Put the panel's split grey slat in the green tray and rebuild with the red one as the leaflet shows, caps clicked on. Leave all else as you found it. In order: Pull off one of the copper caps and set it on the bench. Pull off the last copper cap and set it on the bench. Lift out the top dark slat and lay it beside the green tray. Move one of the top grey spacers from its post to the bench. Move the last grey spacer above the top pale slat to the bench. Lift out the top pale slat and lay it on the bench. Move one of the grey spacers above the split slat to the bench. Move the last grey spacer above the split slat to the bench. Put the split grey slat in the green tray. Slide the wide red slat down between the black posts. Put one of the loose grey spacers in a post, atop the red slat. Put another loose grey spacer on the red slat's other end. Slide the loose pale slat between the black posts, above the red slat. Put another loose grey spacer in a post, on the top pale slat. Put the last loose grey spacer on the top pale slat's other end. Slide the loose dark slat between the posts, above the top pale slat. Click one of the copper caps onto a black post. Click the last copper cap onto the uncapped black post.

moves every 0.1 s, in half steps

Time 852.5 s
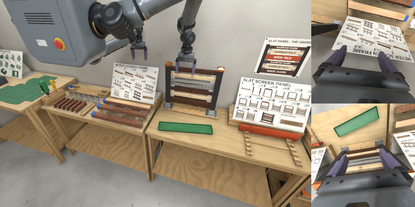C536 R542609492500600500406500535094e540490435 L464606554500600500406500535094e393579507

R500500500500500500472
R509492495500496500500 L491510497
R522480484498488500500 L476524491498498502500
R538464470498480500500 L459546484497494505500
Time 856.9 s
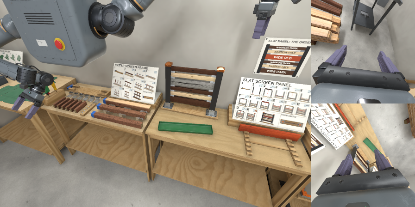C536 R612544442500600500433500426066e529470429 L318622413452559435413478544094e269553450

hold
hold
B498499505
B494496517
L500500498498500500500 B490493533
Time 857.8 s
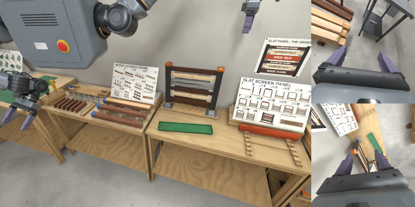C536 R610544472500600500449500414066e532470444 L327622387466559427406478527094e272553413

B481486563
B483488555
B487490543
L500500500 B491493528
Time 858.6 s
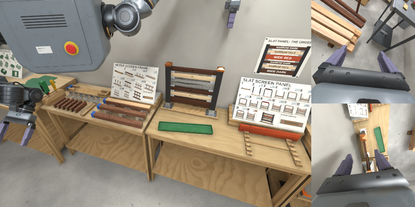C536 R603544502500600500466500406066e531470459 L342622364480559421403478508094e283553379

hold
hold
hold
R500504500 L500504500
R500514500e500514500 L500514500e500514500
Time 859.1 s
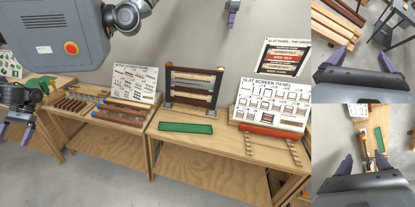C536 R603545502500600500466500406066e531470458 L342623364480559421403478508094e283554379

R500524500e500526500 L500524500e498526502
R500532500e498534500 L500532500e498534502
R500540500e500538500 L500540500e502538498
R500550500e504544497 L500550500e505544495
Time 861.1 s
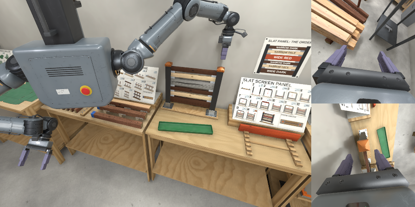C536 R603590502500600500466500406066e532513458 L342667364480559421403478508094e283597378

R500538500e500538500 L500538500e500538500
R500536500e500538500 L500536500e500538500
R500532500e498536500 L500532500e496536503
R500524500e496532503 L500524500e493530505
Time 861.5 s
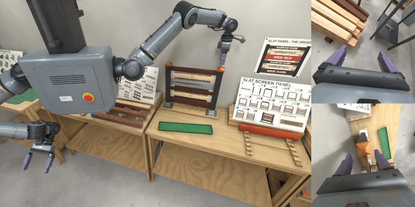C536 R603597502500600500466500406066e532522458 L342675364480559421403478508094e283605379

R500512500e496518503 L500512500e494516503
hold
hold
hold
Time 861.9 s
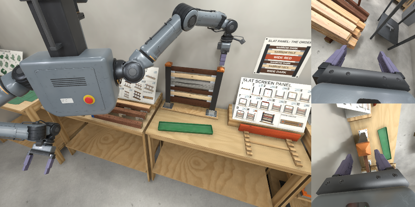C536 R603598502500600500466500406066e531524458 L342676364480559421403478508094e282607379

hold
hold
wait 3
R500514500
R502528498
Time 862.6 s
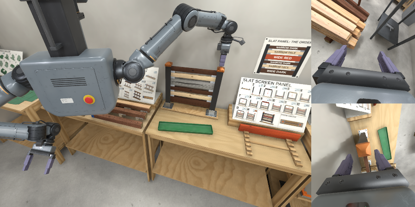C536 R603600502500600500466500406066e531524458 L342676364480559421403478508094e283607379

R502540498500502500500
R500544498
R500540498
R502530500
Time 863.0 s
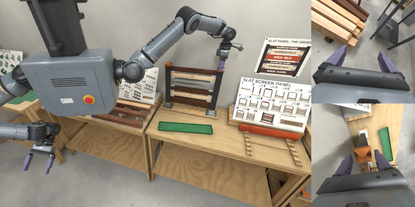C536 R603609501500600500465500406066e534527457 L342676364480559421403478508094e283608379

R500518500
hold
hold
R500500500500500500472
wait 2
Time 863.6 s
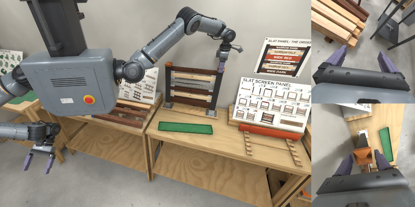C536 R603610501500600500465500406066e535528456 L342676364480559421403478508094e283608379

hold
hold
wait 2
R500498500
R500494500
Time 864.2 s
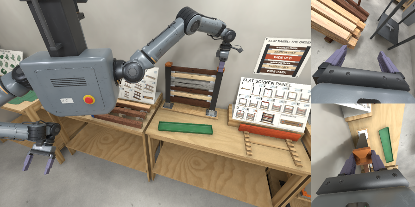C536 R603610501500600500465500406046e535528456 L342676364480559421403478508094e283608379

R500492502
R500494502
hold
R502498500
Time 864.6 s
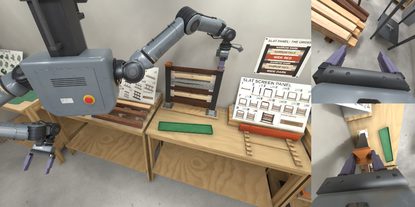C536 R603609502500600500465500406046e535527457 L342676364480559421403478508094e283608379

hold
hold
R500482498
R503466491
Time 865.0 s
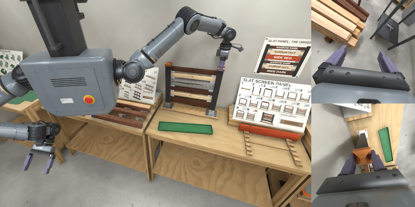C536 R603609501500600500465500406046e534527457 L342676364480559421403478508094e283608379

R511468468
R519484440
R524506419
R527528411
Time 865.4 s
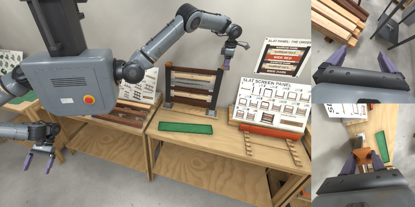C536 R607604490500600500465500406046e535524450 L342676364480559421403478508094e283608379

R524558421
R518580434
R514592443
R512594450
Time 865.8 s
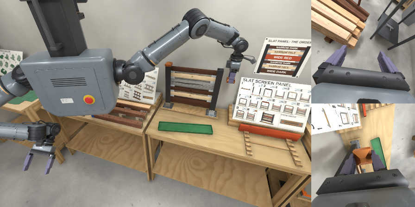C536 R611618475500600500465500406046e541529440 L342676364480559421403478508094e283608379

R511594452
R512594450
R512594450
R512594450
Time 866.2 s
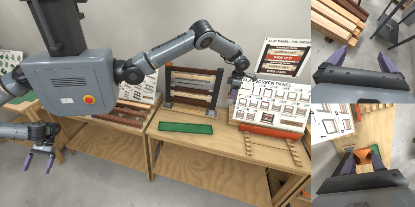C536 R614642463499600500465500406046e547540434 L342676364480559421403478508094e283608379

R512594450
R512594450
R512594450
R512594450
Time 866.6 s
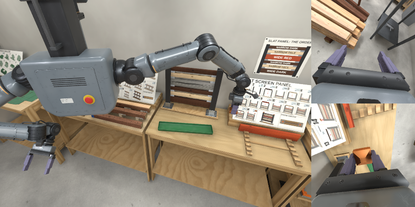C536 R617663451499600500465500406046e552553430 L342676364480559421403478508094e283608379

R512594450
R512594450
R512594450
R511594454
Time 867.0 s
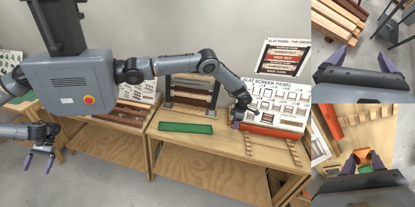C536 R620682441499600500465500406046e555569430 L342676364480559421403478508094e283608379

R509596466
R507592481
R501570492
R499546496502500498520
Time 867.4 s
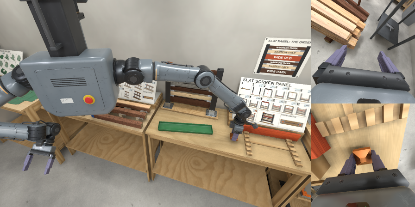C536 R621704435499600500466499406046e554589433 L341676364480559421403478508094e283608379

R504520497
hold
hold
hold
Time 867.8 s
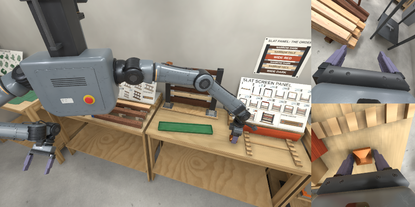C536 R621706435500600500466500406067e553592433 L342676364480559421403478508094e283608379

R500500500
hold
hold
R500480500
R500458502
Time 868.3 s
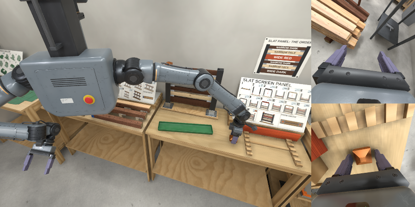C536 R621705435500600500466500406066e553590433 L341676364480559421403478508094e283608379

R495432509
R480416517
R462416532
R446426547
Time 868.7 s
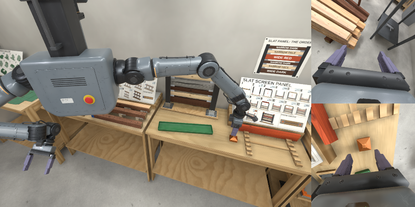C536 R618690438501600501465501406066e555568429 L342676364480559421403478508094e283608379

R440430556498500502500
R440432558
R442434555
R442434555
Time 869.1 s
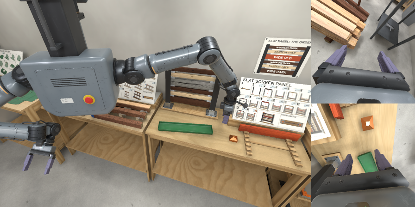C536 R604673451501600500465500406066e551551425 L342676364480559421403478508094e283608379

R440432556
R440434556
R440434558
R442434557
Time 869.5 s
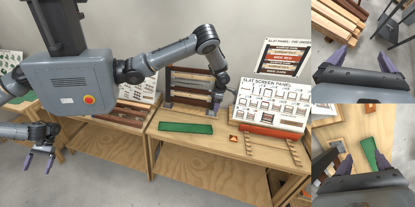C536 R590658463501600500466500406066e547539422 L342676364480559421403478508094e283608379

R442434555
R440434556
R440434556
R442434555
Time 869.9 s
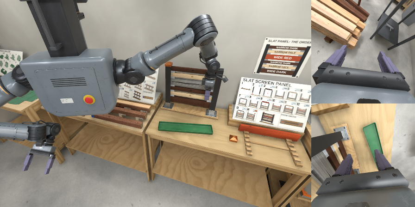C536 R577642476501600500465500406066e542531422 L342676364480559421403478508094e283608379

R442434555
R441434554
R441434554
R442434555
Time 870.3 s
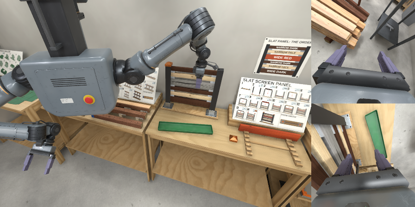C536 R564627488501600500465500406066e539526423 L342676364480559421403478508094e283608379

R440438558
R438442560
R437446562
R435450565e478476544
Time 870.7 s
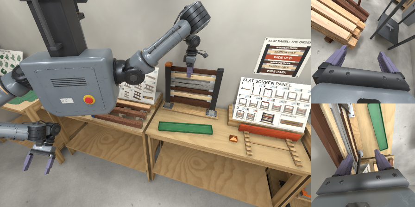C536 R552615499500600500465500406066e536521430 L342676364480559421403478508094e283608379

R433454567e475474548
R434460569
R432466571e482490557
R432470571e485498559
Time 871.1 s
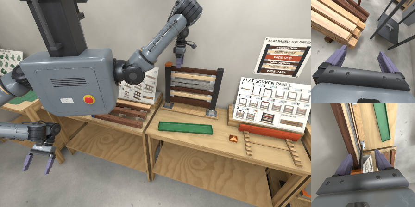C536 R535605516500600500465500406066e530517442 L342676364480559421403478508094e283607379

R432470571e475492561
R435472567e465486560
R449480552e475494546
R465486536e491506534
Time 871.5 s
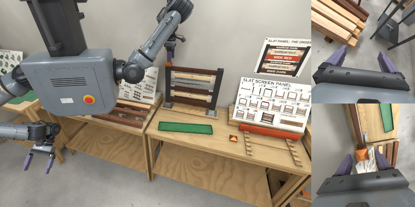C536 R521599530500600500465500406066e524515455 L342676364480559421403478508094e283607379

R482492517e498508516
hold
hold
hold
hold
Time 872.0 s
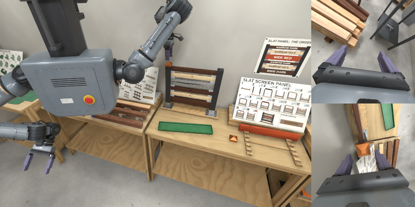C536 R519598533500600500465500406066e524516457 L342676364480559421403478508094e282608379

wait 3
R500500502
hold
R500500500
hold
R500502500
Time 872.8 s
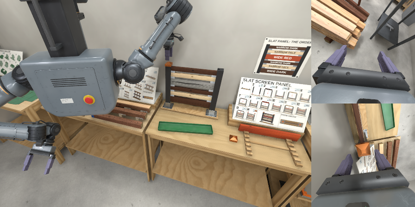C536 R519598533500600500465500406066e524516458 L342676364480559421403478508094e282608379

R500514500
R500528500
R500540500
R500546500
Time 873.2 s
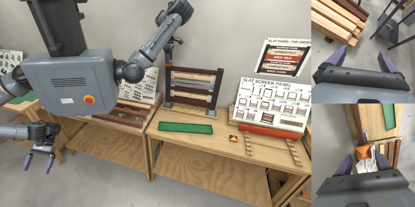C536 R519605533500600500465500406066e526518459 L342676364480559421403478508094e283608379

R500540500
R500530500
R500516500
hold
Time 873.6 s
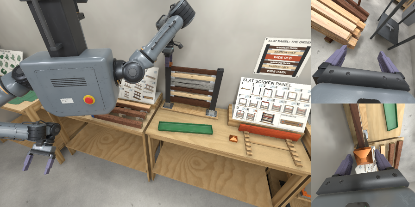C536 R519611533500600500465500406066e528521460 L342676364480559421403478508094e282608379

hold
R500500500500500500471
hold
hold
hold
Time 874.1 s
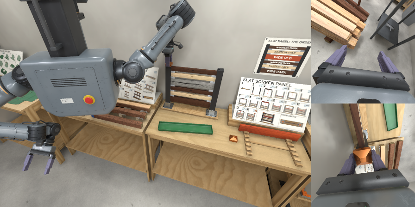C536 R519611533500600500465500406048e528521460 L342676364480559421403478508094e282608379

hold
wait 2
R500496500
R500494500
R500492502
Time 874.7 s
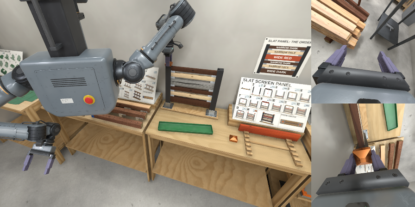C536 R519610533500600500465500406046e528521460 L342676364480559421403478508094e282608379

R500494500
R500496500
hold
hold
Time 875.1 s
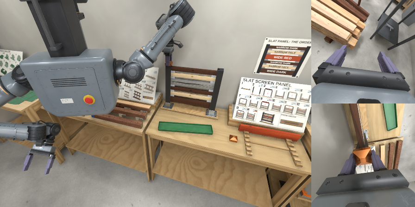C536 R519609533500600500465500406046e527520460 L342676364480559421403478508094e282608379

R502482500
R505468495
R517476479
R532492459
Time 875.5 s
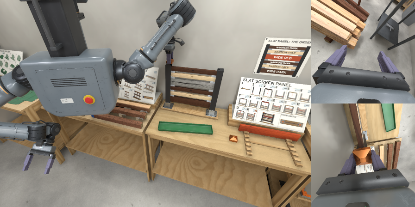C536 R522604529500600500465500406046e527519456 L342676364480559421403478508094e283608379

R547504438
R559514426
R563522424e525506427
R563528426e516502431
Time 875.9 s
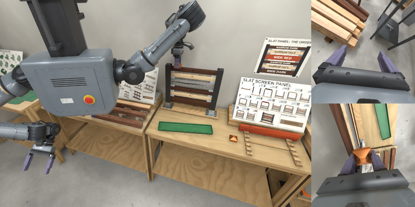C536 R535608513500600500465500406046e535521442 L342676364480559421403478508094e283608379

R564536431e523518438
R565548435e524528446
R564558444e522528458
R563566452e519528469
